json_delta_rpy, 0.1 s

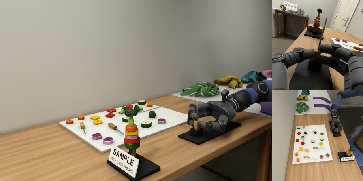R 546 -131 53, 37 92 -12, 92 -35 18, 7, tips 0 -17 159, 15 12 159, -15 13 160. Camera 291 642 349, 52 -82 -21, -85 -53 -4

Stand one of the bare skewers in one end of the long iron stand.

{"arm": {"position": {"x": 0.4, "y": 0.2, "z": -0.4}, "grip": 0.07, "thumb": {"thumb_x": 0.0, "thumb_y": -1.3, "thumb_z": 0.0}, "index": {"index_x": 0.0, "index_y": 1.0, "index_z": 0.0}, "middle": {"middle_x": 0.0, "middle_y": 1.2, "middle_z": 0.1}}}
